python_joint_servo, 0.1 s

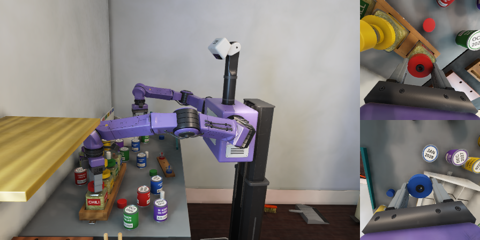R joints 97 74 93 97 50 124 -126, 489 -411 164, -1 0 -100, 96 27 -1, 58. L joints 113 27 47 54 -27 -92 67, 651 297 120, 1 0 -100, -42 91 0, 59. Torso joints 724. Base. Camera 476 1222 627, -15 -95 -26, -99 14 4
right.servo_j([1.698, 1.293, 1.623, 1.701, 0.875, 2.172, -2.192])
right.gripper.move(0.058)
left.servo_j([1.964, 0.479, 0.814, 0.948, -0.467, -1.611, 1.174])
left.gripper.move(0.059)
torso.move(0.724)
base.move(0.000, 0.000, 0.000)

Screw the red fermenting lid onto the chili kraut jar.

right.servo_j([1.697, 1.293, 1.623, 1.702, 0.875, 2.171, -2.190])
right.gripper.move(0.048)
left.servo_j([1.911, 0.509, 0.928, 0.943, -0.549, -1.662, 0.599])
left.gripper.move(0.048)
